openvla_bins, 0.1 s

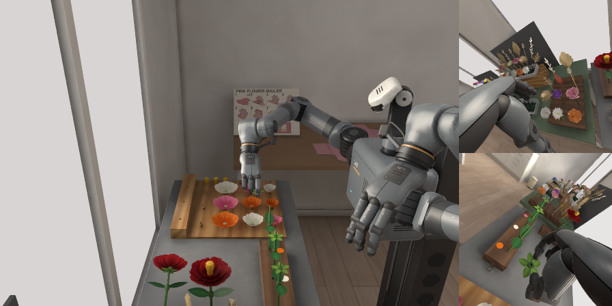R 85 136 1337, 0 90 43, -4 43 -90, 12, tips 17 26 107, 26 67 109, 6 44 68, -13 41 61. L 276 143 727, 0 91 42, 80 -25 55, 96, tips 17 13 122, 29 -106 123, 6 -107 125, -18 -107 121. Base. Camera 910, -1 -91 -42

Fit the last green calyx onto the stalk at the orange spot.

130 130 111 129 121 124 0 128 128 128 128 128 128 128 128 128 128 128 128 128 128 128 128 128 128 255 128 128 128 128 128 128 128 128 128 128 128 128 128 128 128
